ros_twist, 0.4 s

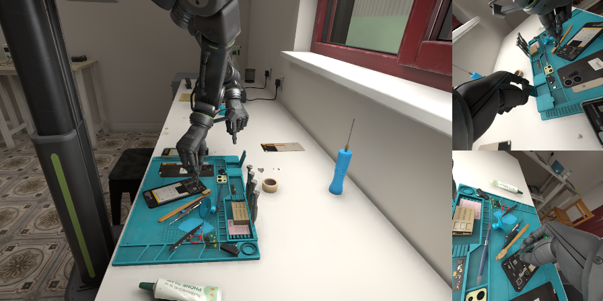R 275 -287 827, 8 -2 -100, -78 -63 -5, 1, tips 11 32 104, 20 47 106, 5 44 104, -8 34 52, -18 34 47. L 421 -119 842, -6 0 -100, -13 99 1, 0, tips 28 -65 79, 24 -89 104, 5 -33 54, -8 -32 49, -18 -31 46. Base. Camera 189 -866 1180, 25 86 -45, 96 -26 2

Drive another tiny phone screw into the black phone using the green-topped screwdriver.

right_twist: {linear: {x: 0.000, y: 0.000, z: 0.000}, angular: {x: 0.00, y: 0.00, z: 0.00}}
right_gripper: {position: 0.000}
right_thumb: {thumb_x: 0.000, thumb_y: 0.000, thumb_z: 0.000}
right_index: {index_x: 0.000, index_y: 0.000, index_z: 0.000}
right_middle: {middle_x: 0.000, middle_y: 0.000, middle_z: 0.000}
right_ring: {ring_x: 0.000, ring_y: 0.000, ring_z: 0.000}
right_little: {little_x: 0.000, little_y: 0.000, little_z: 0.000}
left_twist: {linear: {x: 0.000, y: 0.000, z: 0.000}, angular: {x: 0.00, y: 0.00, z: 0.00}}
left_gripper: {position: 0.000}
left_thumb: {thumb_x: 0.000, thumb_y: 0.000, thumb_z: 0.000}
left_index: {index_x: 0.000, index_y: 0.000, index_z: 0.000}
left_middle: {middle_x: 0.000, middle_y: 0.000, middle_z: 0.000}
left_ring: {ring_x: 0.000, ring_y: 0.000, ring_z: 0.000}
left_little: {little_x: 0.000, little_y: 0.000, little_z: 0.000}
cmd_vel: {linear: {x: 0.000, y: 0.000}, angular: {z: 0.000}}
